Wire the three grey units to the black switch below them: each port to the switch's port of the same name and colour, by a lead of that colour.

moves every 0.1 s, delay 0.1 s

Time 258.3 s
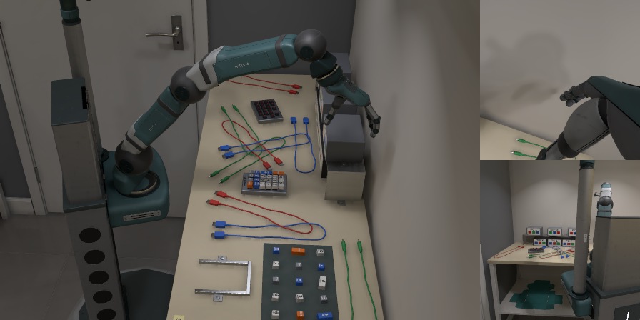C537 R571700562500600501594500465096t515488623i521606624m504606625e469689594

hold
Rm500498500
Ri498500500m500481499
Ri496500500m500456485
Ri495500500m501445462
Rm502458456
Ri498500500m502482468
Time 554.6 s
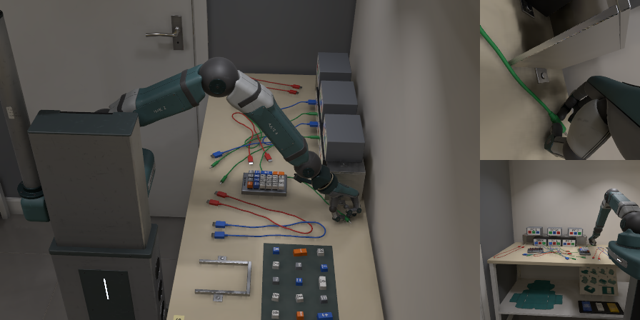C537 R581789572516593466591500542001t518533606i519554607m507543572e489673576

R486498497t500506497m500500497
R493497492500501501500m500500497
R502499490500502500500i499490494m500500497
R505503491t500502498i498493495m500500497
R503505495500501500500t500500499i497495496m500500497
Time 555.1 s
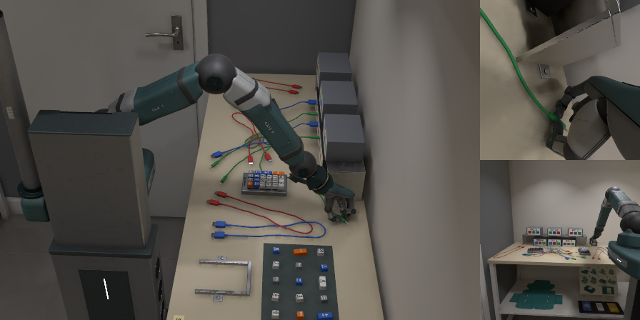C537 R578788569515593466591500541000t518534606i522554609m507544567e488671574

R501504498
Rt501502499m500501498
Rt501504498i501493497
Ri502493496
Rt500505497i501492496m500501499
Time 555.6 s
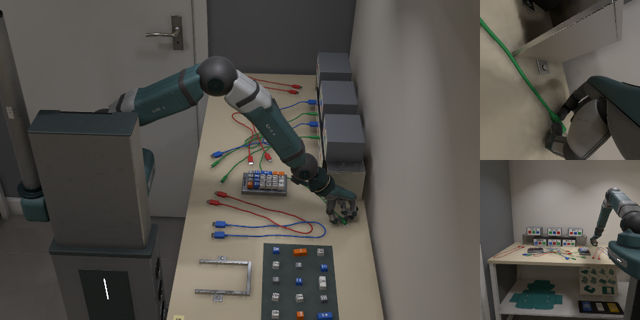C537 R578789569515593466591500540001t518533607i519554608m507545563e488672574

Rt500506497i502491495
R500503499499499500500t500504497i501492496
R500503499497496499500t500503498i501493496
R499503499494493497500
R500502499490490495500t500502498i501494497
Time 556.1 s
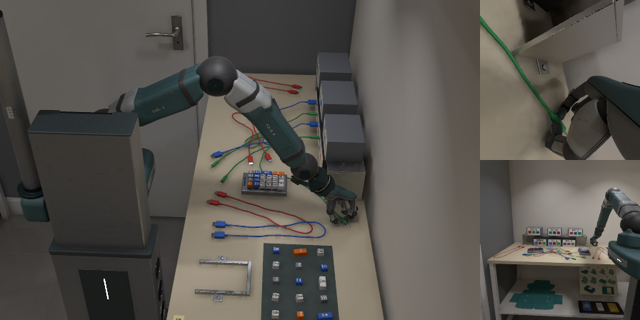C537 R578789569518591464590500543001t518534607i519554608m507545563e488672575

R500502499487487493500t499501498
R499502499484485490500t499501499i501495497
R499503500482485488500
R499503500483486487500t499501499
R499503500485489488500m500500501
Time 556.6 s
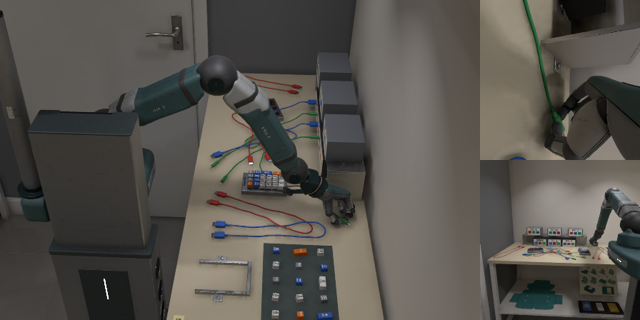C537 R579788568541576449577500563002t518533606i519554608m507545563e489673576

R499503500489492490500
R499502500492495493500i501495498
hold
R500502499m500499501
hold
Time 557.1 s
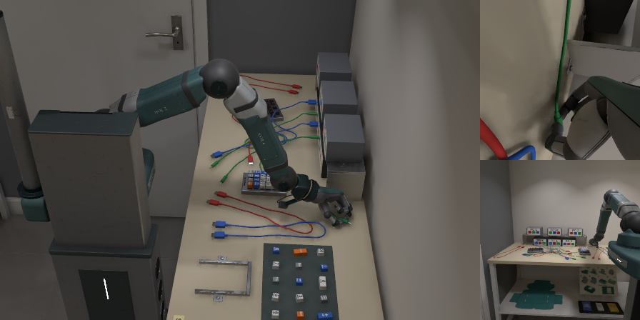C537 R580788568555562444571500571002t518533606i519555608m507545563e490674576

hold
hold
Rt499502499i501493496
R500501500t500506497i502489493m500500501
R500496500t500511494i503485490
R500489500m500500499
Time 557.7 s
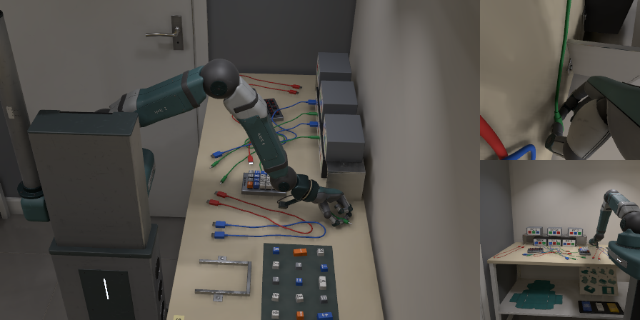C537 R580787568555562444571500571001t518533606i520554608m507544565e489674576

R500481500t500510495i502485491m500501498
R500478500t500506497i502489494
R500479500t499504498i501491495
R500484500
R500491500
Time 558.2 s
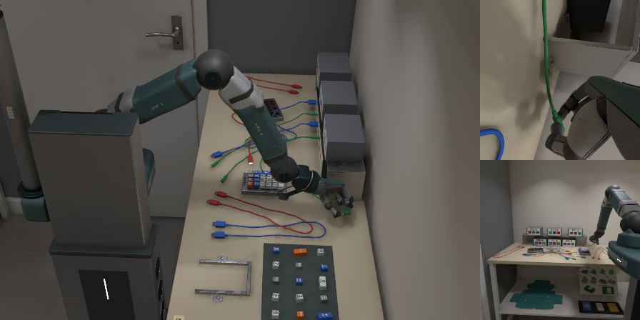C537 R580778568555562444571500571001t518533607i519554609m507545563e486668576

hold
hold
R493494500
R484487500
R472478500
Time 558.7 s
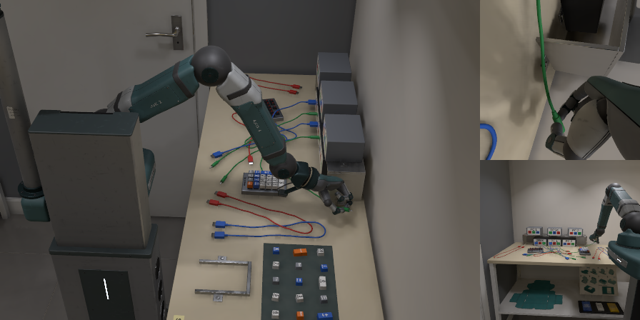C537 R578776568555562444571500571001t518533607i519554609m507545563e484666576

R465472501
R462465506500499501500t500505497i502490494
R461461511499498503500t500506496i503489492
R463458516499497504500t500508495i503487491
R466456519500496505500t500509495i502486491
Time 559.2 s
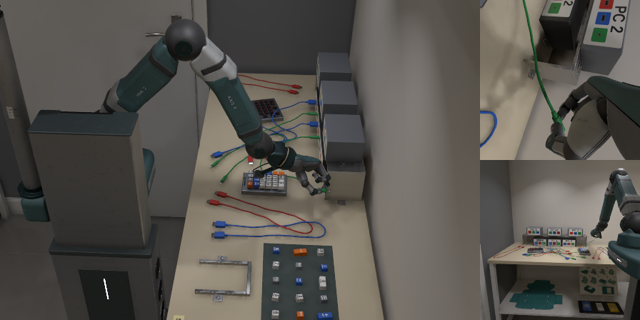C537 R560759571556563445569502572001t518533607i519554609m507545563e469649577

R469457524500495506500t500511494i503485490
R472458529499493506500t501512493i504484488
R478461536499492506500
R484464543499490506500
R489469549499489507500
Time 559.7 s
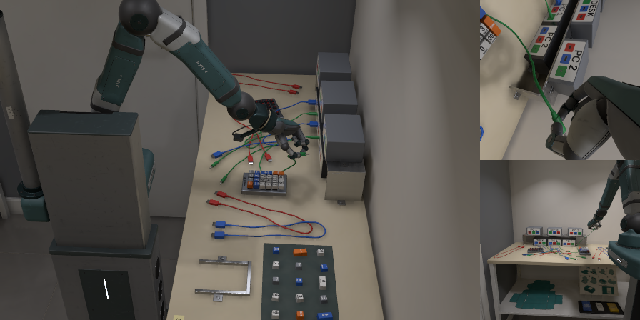C537 R546738586556567451560509580001t518534607i519553608m507545563e444634581

R492473552499488507500
R494474554499488506500
R495473555499488505500
R495473555498488505500
R494474555498489506500
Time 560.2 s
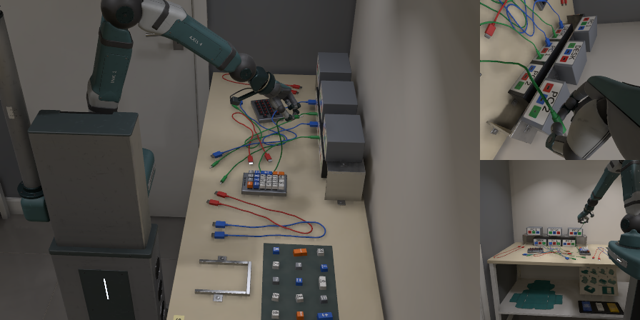C537 R542723615558572461539517590001t518534607i519553608m507545563e433631584

R494476552498489505500
R495478548498491504500
R496482538499493503500
R496488528499495503500t500510495i503486490
R497494516t499505497i502490493m500500499
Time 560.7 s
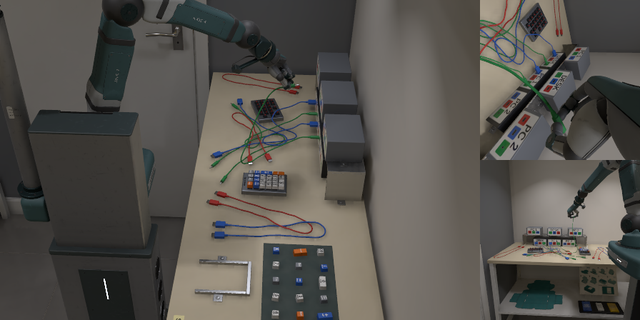C537 R541713635558575467525522594001t518534607i519553608m507545563e433631587

Rt499503498i502491494
R499499502
hold
hold
R500500500500500500500
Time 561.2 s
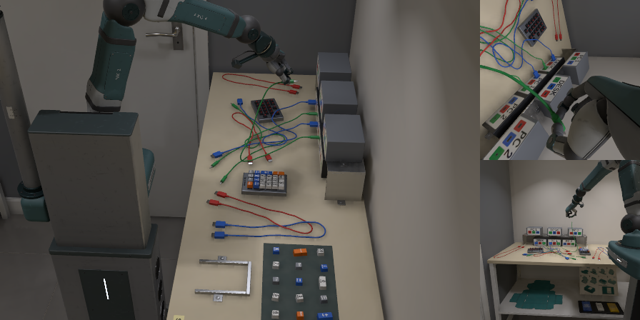C537 R540712637557575468523522595001t517534607i521554609m507545562e434632588

hold
hold
B502500500
B510500500
R500500501 B525500500
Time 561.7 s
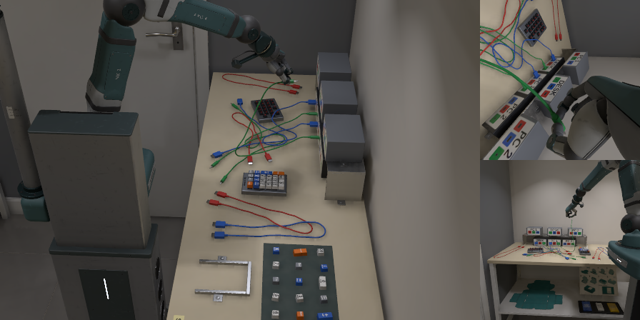C537 R540712638557575468523522595001t517534607i521554609m507545562e434632589

B541500500
B552500500
B559500500
B561500500
Rt501503498m500500501 B559500500
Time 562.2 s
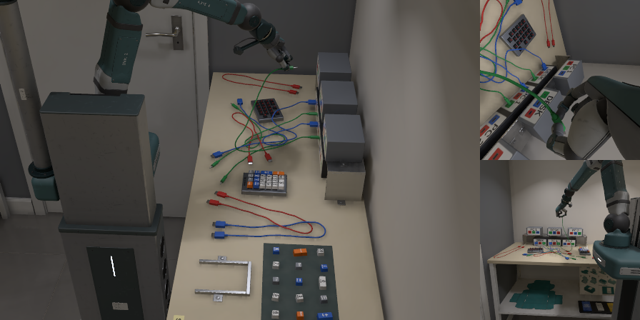C537 R541712661557575468523522595001t517534607i521554609m507545562e435632609

B551500500
B540500500
B525500500
B510500500
hold
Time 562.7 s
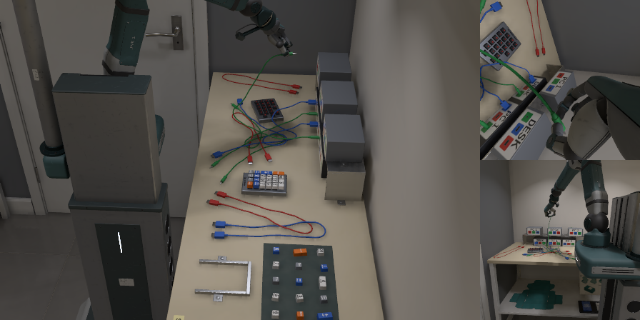C537 R542713683557575468523523595001t517534607i521554609m507545563e436632633

hold
hold
hold
hold
hold
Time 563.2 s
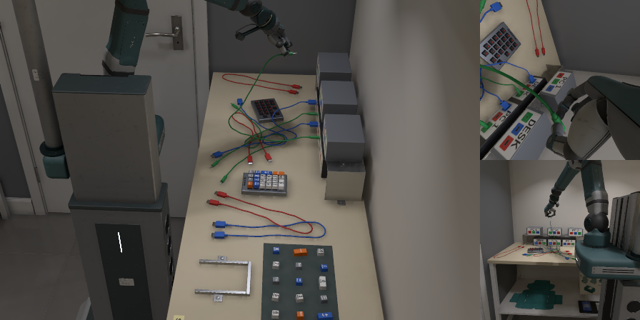C537 R542712682557575468523523595001t517534607i521554609m507545563e436632633

Rt502503498i500490493
hold
hold
hold
hold
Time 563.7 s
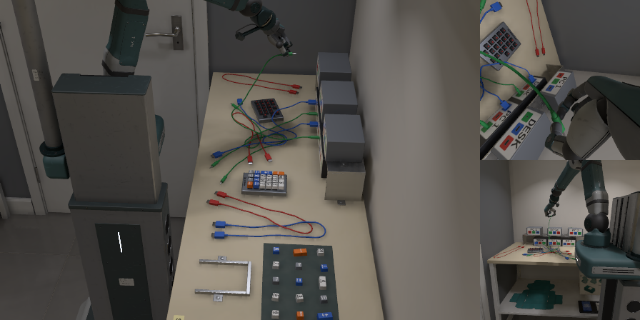C537 R542712682557575468523522595001t519533607i520553609m507545563e436632633

hold
hold
hold
hold
hold
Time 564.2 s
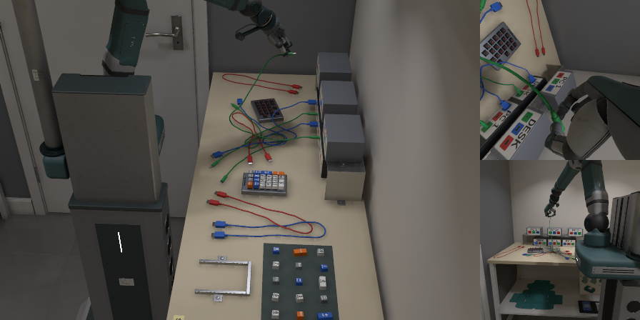C537 R542712682557575468523523595001t519533607i520553609m507545563e436632633

hold
hold
hold
hold
R501506507500499501500
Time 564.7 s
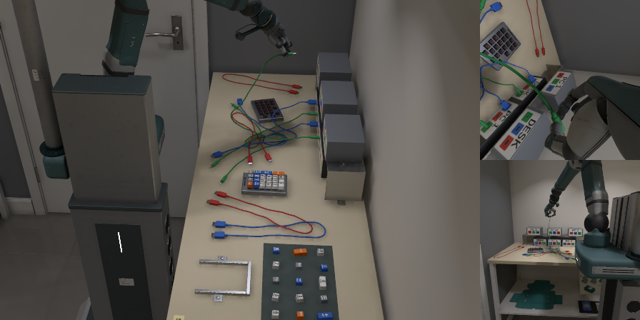C537 R542712682557575468523523595001t519533607i520553609m507545563e436632633

R503512516499497502500
R505520526498496503500
R506527533498495503500
R507530538498494503500
R507531541497494504500t500504498i501490493
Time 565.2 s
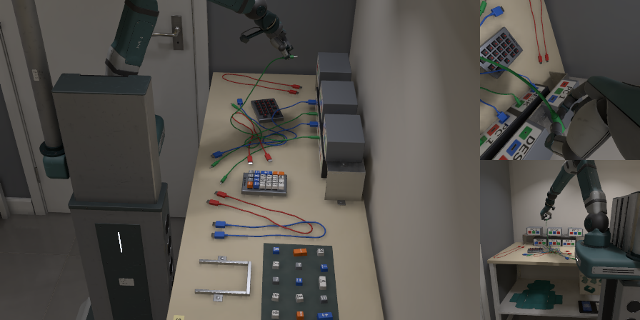C537 R545723695556577470515526595001t519533607i520553608m507545563e446636641

R507532542497494504500t500506497i501489492
R506533542497494504500t500505498i502490493
R506532542497494503500i502490493
R506532542497495503500t500506497i503489492
R506532542497495503500t500508496i503488491
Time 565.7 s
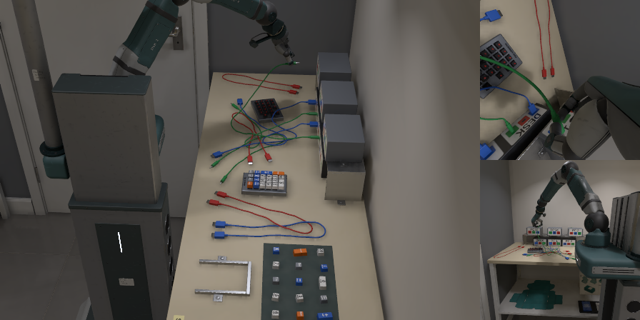C537 R549738714554579471504532595001t519533607i519553608m507545563e458646653

R508532540497495503500t500510495i503487490
R515529532498497502500t500511494i503486489
R523525522499500502500t500512493i503484488
R525518511500502501500i504484488
R522511504500502500500
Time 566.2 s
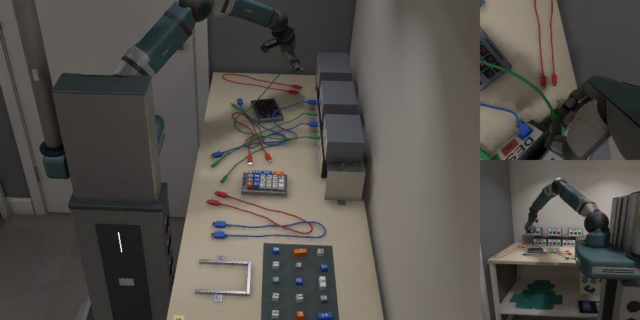C537 R558754730550581470498536593001t519533607i519553608m507545563e472667667

R513505500
Rt500510495i503486490
Rt500509495i503488491
Rt499504498i502491494m500500499
hold
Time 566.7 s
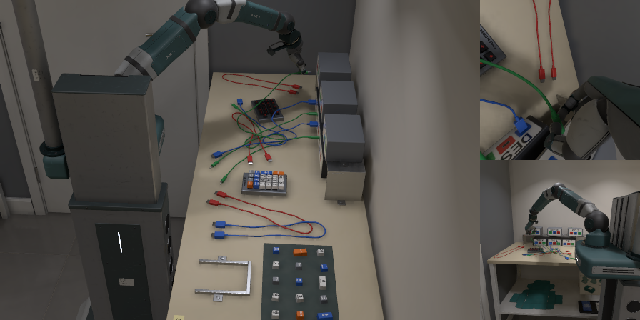C537 R561755730550581469499536593001t519533607i519553608m507545563e474670668

hold
R504499500499500502500
R508499500497500503500
R509500500497500503500
R508500500498500502500
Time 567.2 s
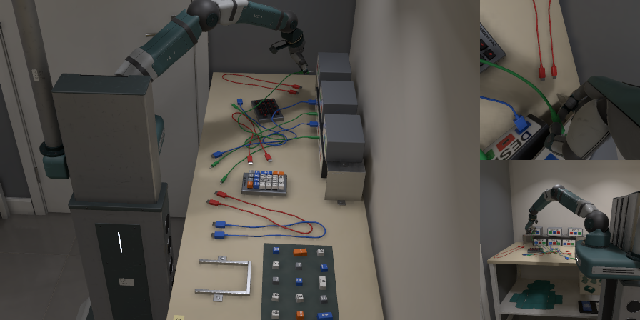C537 R563755730548581467498538592001t519533607i519553608m507545562e475672668

hold
R502500499
hold
hold
R502500500
R503500500
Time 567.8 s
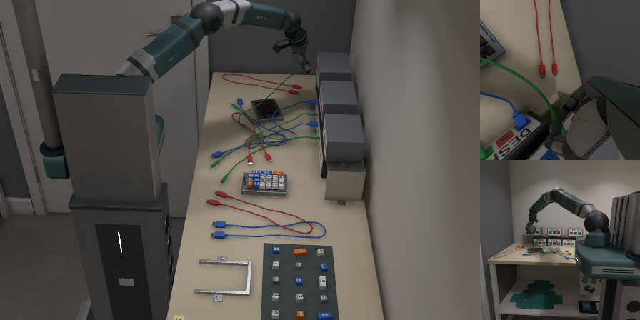C537 R565755729547581466498539592001t519533607i519553608m507545562e477676669

R504500500
R504500500
R504500500500501500500t498504497m500500501
R504500499
R504500499
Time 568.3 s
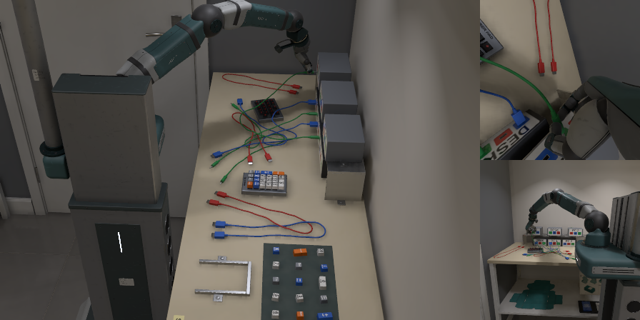C537 R567755729547581466499539592001t519533607i519553608m507545562e478678669

R504499500t498505497i502490493
hold
Rt499506497i502489492
R501500500t499508496i502488491
Rt499509495i502486490
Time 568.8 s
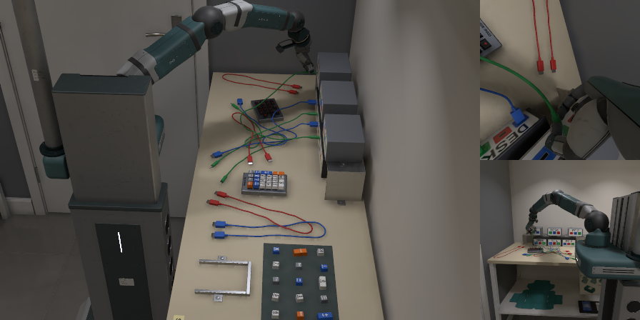C537 R568755729547581466499539592001t518533607i520553608m507545563e479679669

Rt500511494i503485489
Rt500512493i504484488
hold
hold
hold
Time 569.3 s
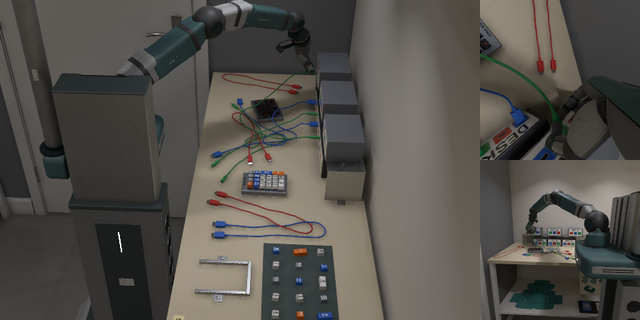C537 R568755729547581466499540592001t518533607i519554608m507545563e479679669

hold
Rt500515491i504482486
Rt501520488i505478482
R503498499t501521487i505478481
R505498499
R506498499500501500500
R508498498
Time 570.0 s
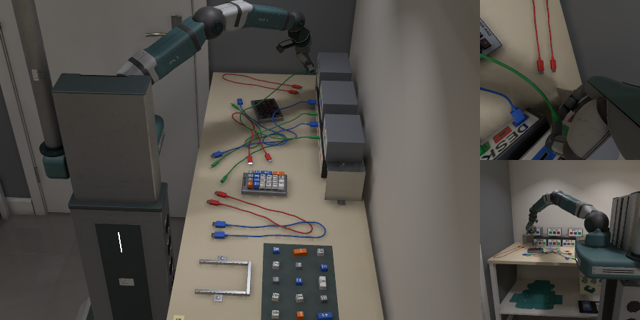C537 R568755729547581465499540592001t518533607i519553608m507545563e479680669

R507498498
R508498498
R509498497500501500500
R509497497
R510496498501501499500t502521486i505478483
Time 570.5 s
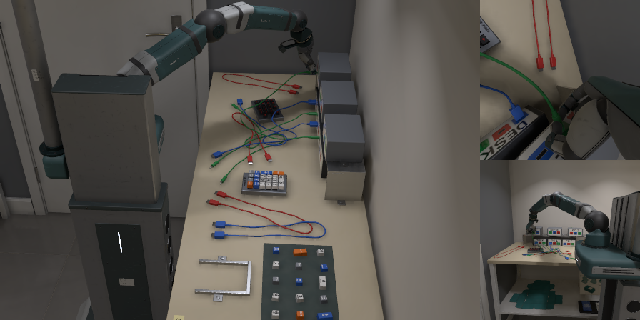C537 R570755729546581465499540592000t519534606i519554608m507545563e480682670

R512496497501501499500
R511496497
R510495497
R510495497501501499500
hold
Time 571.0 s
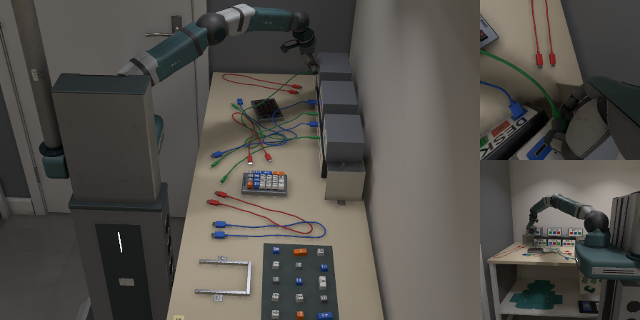C537 R572755728546581464500540591000t521536604i519554609m507545563e481685670

hold
R505496499501501500500
R502498499
R499499500
R497500501501500500500
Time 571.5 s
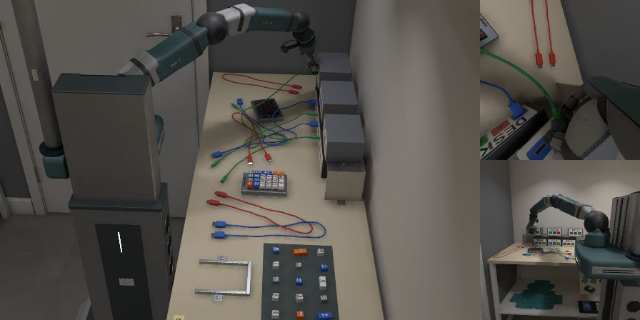C537 R572755728546581464500540592000t522536604i519555609m507545563e481684669

R497500501
hold
R498500501
hold
R498500501t500515492i504482487
Rt500505497i501493496
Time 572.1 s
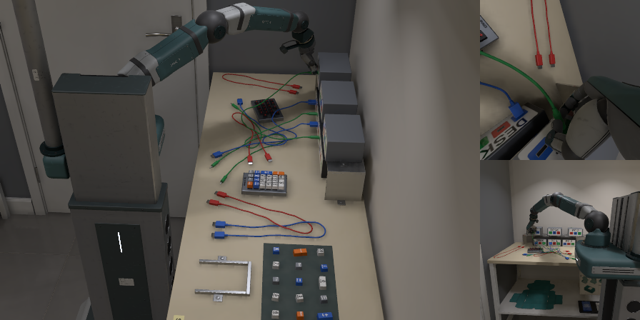C537 R571755728546582465501539592000t520536605i519554609m507545563e480682669

Rt500499500i500501500
Rt500497500i500503500
Rt500495500i499504499
Rt499489502i499512498m500499505
R501500499t498489502i499510498m500499506
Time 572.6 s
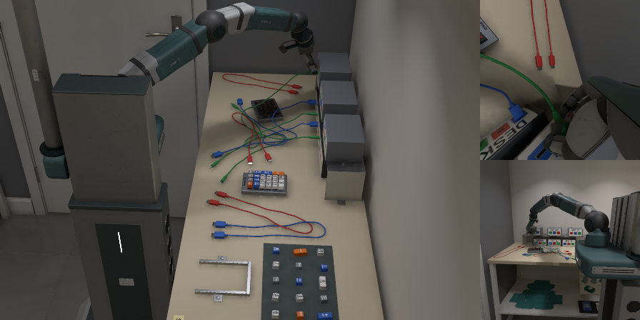C537 R571755729546582465500539592005t520531605i518559609m507545563e480682670

Rt497495501i499506499m500500506
R500499499t499503500i500500499m499500506
R495493500500499500500t499505499i500499500m499499505
R490486501
R484479501500498500500m500500502
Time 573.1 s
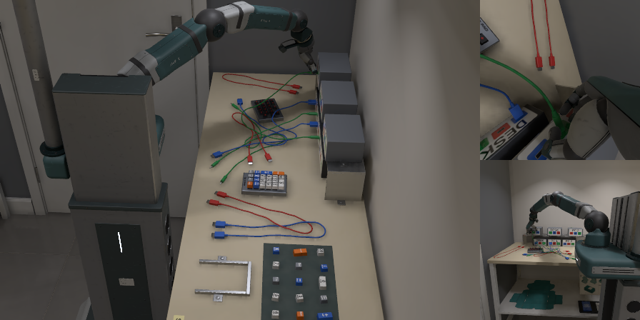C537 R569753729547581465500539592012t517528606i517566608m506543573e479679669

R480476501500498500500
R481478501500498500500
R484483501
R491491501
hold
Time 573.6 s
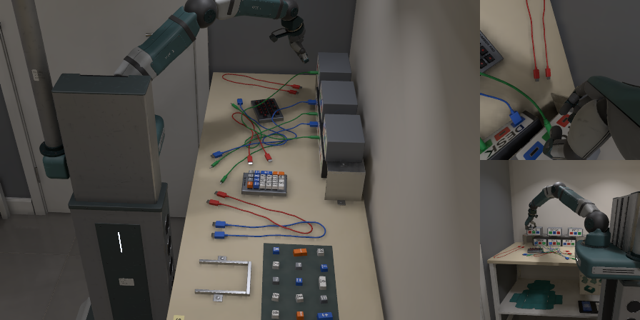C537 R561743729548581467497539592012t517528606i517566608m506544574e473668667

hold
R500500500
hold
Rt501497504i499503506
Rt501487514i498515515
Rt500472518i497530516
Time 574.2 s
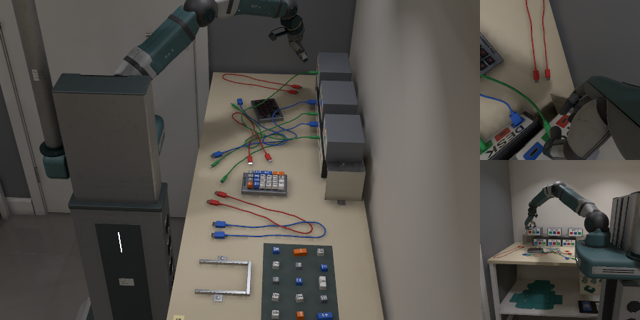C537 R561743729547582467497539592015t518527608i517569612m506544574e473668667

Rt497465512i499533508
Rt498473503
Rt498486499i501510499
Rt500494499
Rt499498499
hold
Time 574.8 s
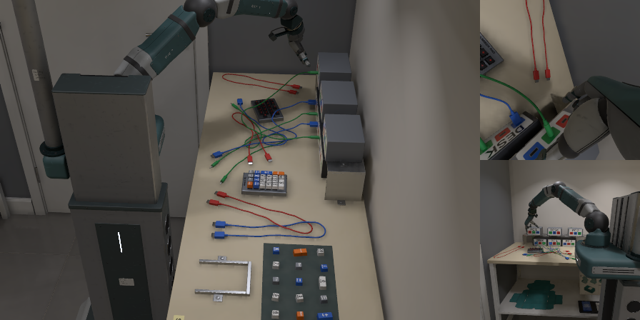C537 R561743729547582467497539592072t516488623i515606624m506544574e473668667

hold
R497498496502504501500t500508502i500492502
R493497491504509502500t500518502i500483502
R489494486507516503500i500484501
R486493482510521504500t500512500i500489500
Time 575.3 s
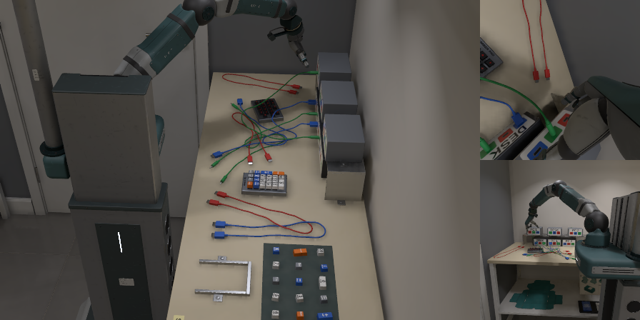C537 R560743728544583466502537593060t515495624i515597626m506544574e472666666

R483493478513526505500t500510500i500490500
R480494475514529506500t500511500i500488500
R479496473515530507500t500512500i500489500
R478498472516531507500t500510500i500488500
R478499472516531507500t500509500i500490500
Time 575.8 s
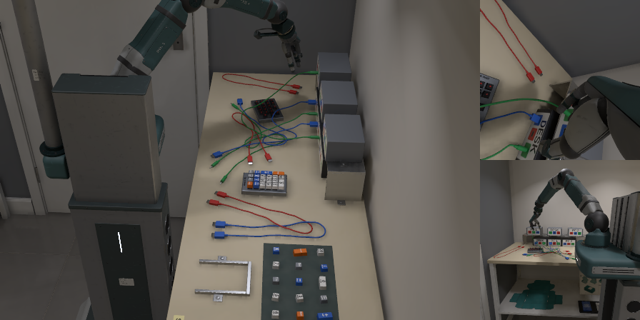C537 R549741715519594473546516587028t515517625i515576626m506544574e462649654

R478500472517531507500t500508500i500494500
R477507472517530507500t500503500i500496500
R477517472517529507500
R480532475516526506500t501506498i501492498m500500499
R482545478514523506500t500502500i500499500m500499500
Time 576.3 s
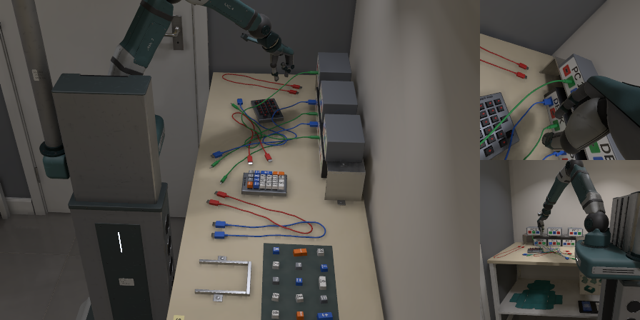C537 R537744703500600496582502558017t515524625i515568626m506544574e454641646

R485549482512519505500
R488543485510515504500m500500501
R490533488507511503500
R493523491505508502500
R496513495503504501500
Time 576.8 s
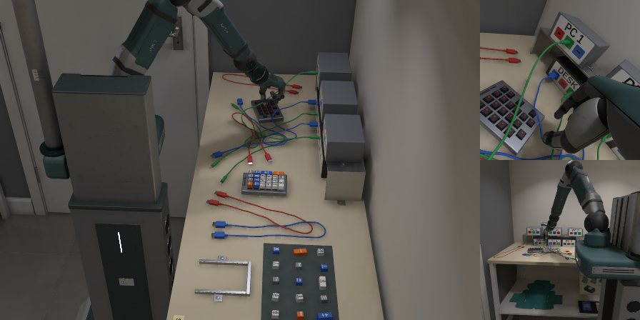C537 R529766695495598518596500528014t515526625i516567626m506543574e460645648

hold
R500501499500500500500
hold
B499500500
B492500500
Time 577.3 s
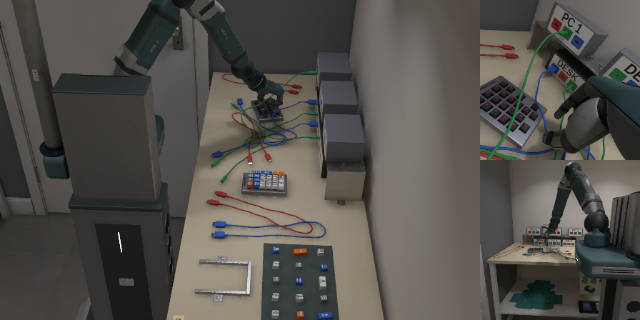C537 R528768695495598520597500526014t515526625i516567626m506543574e460645648

R500499500 B480500500
B465500500
B452500500
B443500499
B438500499
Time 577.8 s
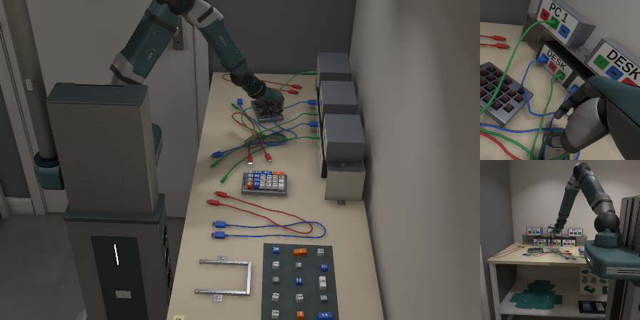C537 R528768679495598520597500526014t515526625i516567626m506543574e459645635

B437500499
B439500500
B446500500
B456500500
B469500500
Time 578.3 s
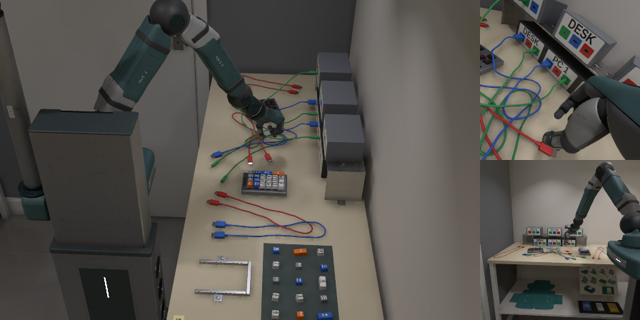C537 R526768648495598520597500525014t515526625i516567626m506543574e458645604

B485500500
hold
hold
hold
hold
